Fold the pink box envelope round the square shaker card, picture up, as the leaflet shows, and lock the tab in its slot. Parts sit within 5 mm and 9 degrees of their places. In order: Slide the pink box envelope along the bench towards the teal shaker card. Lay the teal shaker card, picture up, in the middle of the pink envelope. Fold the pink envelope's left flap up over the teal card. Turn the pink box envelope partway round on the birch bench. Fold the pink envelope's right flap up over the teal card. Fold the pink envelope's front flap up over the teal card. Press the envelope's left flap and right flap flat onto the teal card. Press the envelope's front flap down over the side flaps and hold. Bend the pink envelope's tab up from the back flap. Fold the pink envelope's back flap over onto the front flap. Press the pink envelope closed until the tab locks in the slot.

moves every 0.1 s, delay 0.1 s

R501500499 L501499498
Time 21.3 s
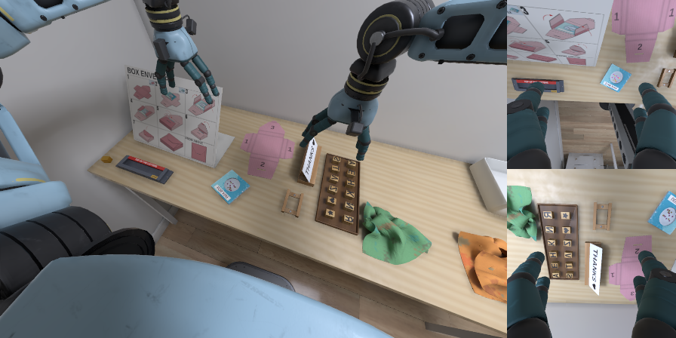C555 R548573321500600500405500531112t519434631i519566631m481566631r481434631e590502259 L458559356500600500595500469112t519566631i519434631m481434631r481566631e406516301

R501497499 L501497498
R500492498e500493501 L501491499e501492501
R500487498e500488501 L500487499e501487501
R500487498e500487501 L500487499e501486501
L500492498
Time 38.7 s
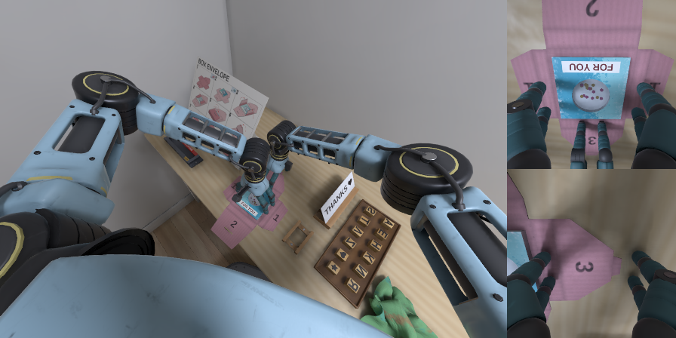C555 R522639340501600501563498577099t519442631i519558631m481558631r481442631e567556285 L501632315500600500423500564112t519564631i519436632m481436631r481564631e432546322

Li500500499
Rt500501501
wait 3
L498498501499500499500t500487500i500512500m500512500r500489500
L497496503498500497500i500513500r500488500
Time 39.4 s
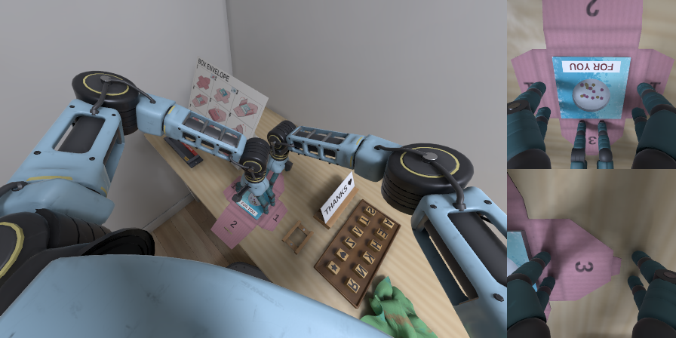C555 R522639340501600501563498577100t519442631i519558631m481558631r481442631e567556285 L501632315500600500423500564112t519564631i519436631m481436631r481564631e432546322

L495495505497500496500t500488500i500512500m500512500r500489500
L493495506497500496500t500488500i500512500m500511500r500490500
Rt500502501 L492496506497500496500t500488500i500512500m500511500r500490500
L491497507496500495500t500488500i500512500m500511500r500490500
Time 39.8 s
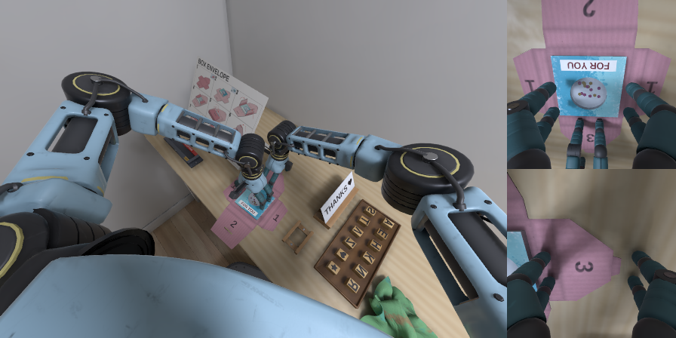C555 R522639340501600501563498577100t519442631i519558631m481558631r481442631e567556285 L500631317504600497423505564081t519548631i519450631m481450631r481551632e428546321

L491497507496500495500t500488500i500512500m500511500r500490500
L490498508496500496500t500488500i500512500m500511500r500490500
L490498508496500496500t500488500i500512500m500512500r500489500e485498494
L490499508497500496500t500488500i500512500m500512500r500489500
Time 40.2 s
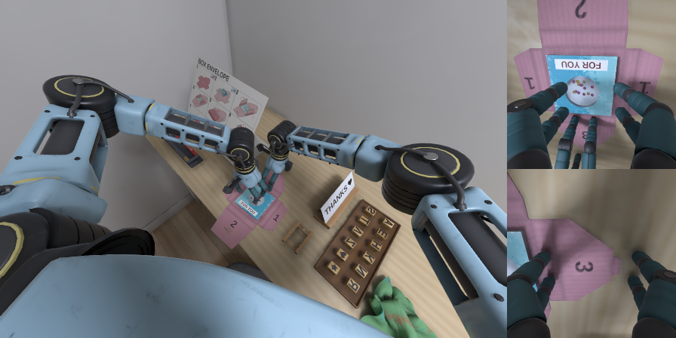C555 R522638340501600502563498577100t519442631i519558631m481558631r481442631e568556285 L497629319510599493424512564052t519532631i519465631m481463631r481539632e421547319

Rt500502500 L489499508497500496500t500488500i500512500m500512500r500488500
L489500508497500496500t500489500i500513500m500513500r500487500
Rr500502501 L489499509496500496500t500494500i500511500m500513500r500486500
L489500509496500496500t500497500i500506500m500506500r500491500
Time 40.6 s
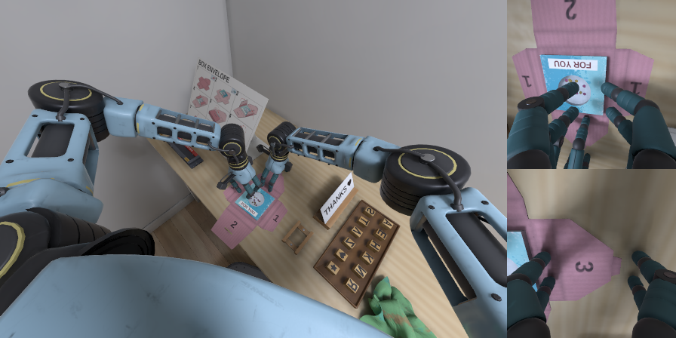C555 R522640340501600501563498577099t519442631i519558631m481558631r481442631e567556285 L494630322514598489425518563023t519517631i519479631m481477632r481526632e416547317

L490500509496500495500i500503500m500505500r500493500
L490501508496499495500t500497499i500504498m500505498r500495498
L490501508497499496500t500499500i500501500m500502500r500497500
L489501509497500496500r500499500
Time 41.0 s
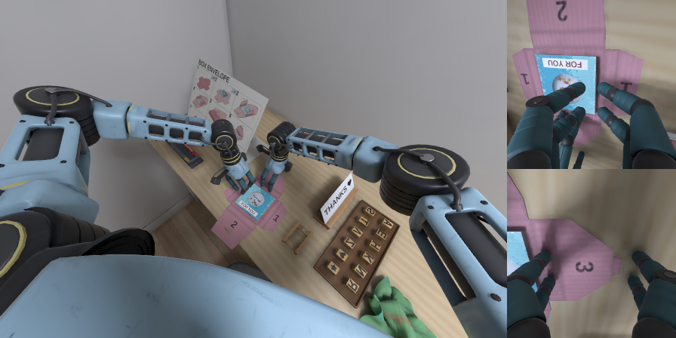C555 R522640340501600501563498577099t519442631i519558631m481558631r481442631e567556285 L490630325520597484426525562013t519514631i519485631m481485631r481515631e411548314

L489501509497500496500t500501500
L489502508496500496500
L490503508496500496500
L490503508496500496500
